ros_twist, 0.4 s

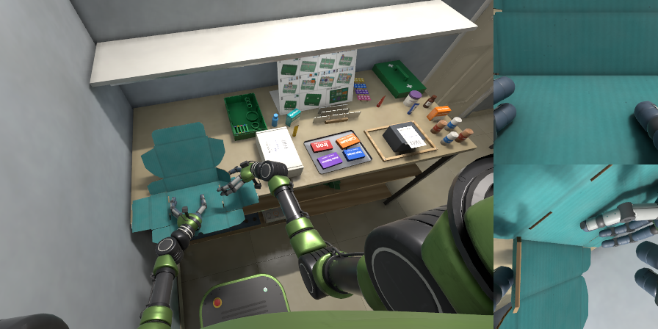R 536 -28 871, 6 85 -52, -85 31 42, 96, tips 0 -58 145, 12 55 146, -12 55 146. L 519 133 818, 95 2 -32, -1 -100 -9, 95, tips 0 56 146, 12 -55 146, -12 -55 147. Base. Head -13 58. Camera 97 -16 1707, 51 -12 -85, -23 -97 0

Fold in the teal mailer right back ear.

right_twist: {linear: {x: -0.004, y: 0.120, z: 0.018}, angular: {x: -0.11, y: 0.18, z: -0.27}}
right_gripper: {position: 0.093}
right_thumb: {thumb_x: 0.000, thumb_y: 0.000, thumb_z: 0.000}
right_index: {index_x: 0.000, index_y: 0.000, index_z: 0.000}
right_middle: {middle_x: 0.000, middle_y: 0.000, middle_z: 0.000}
left_twist: {linear: {x: -0.001, y: -0.002, z: -0.001}, angular: {x: -0.04, y: 0.57, z: 0.10}}
left_gripper: {position: 0.087}
left_thumb: {thumb_x: 0.000, thumb_y: -0.016, thumb_z: 0.001}
left_index: {index_x: 0.000, index_y: 0.014, index_z: 0.003}
left_middle: {middle_x: 0.000, middle_y: 0.013, middle_z: 0.000}
cmd_vel: {linear: {x: 0.000, y: 0.000}, angular: {z: 0.000}}
head: {pan: 0.00, tilt: 0.00}
